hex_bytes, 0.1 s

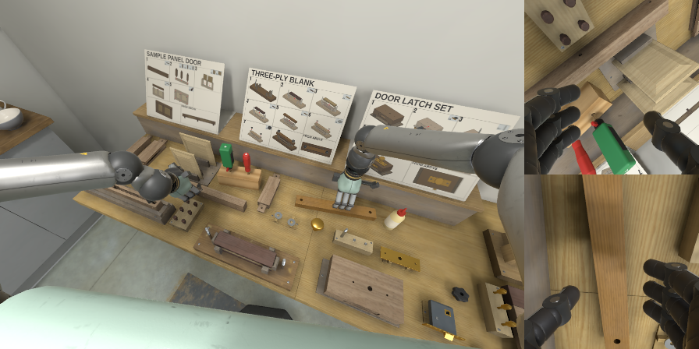R 305 704 443, 1 100 -1, -22 0 -98, 62, tips 0 -41 145, 23 39 146, 0 39 147, -23 39 147. L -272 589 444, -4 77 64, -53 -55 64, 62, tips 0 41 145, 23 -38 147, 0 -39 147, -23 -39 147. Base. Head 7 52. Camera 1623, -1 78 62, 100 1 0

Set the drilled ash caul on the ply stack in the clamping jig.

7ED7F389382580E8008A88007C180080081A80080081A80080081A80080080080080080080081E800800800800800800800800800800800800800800800800800
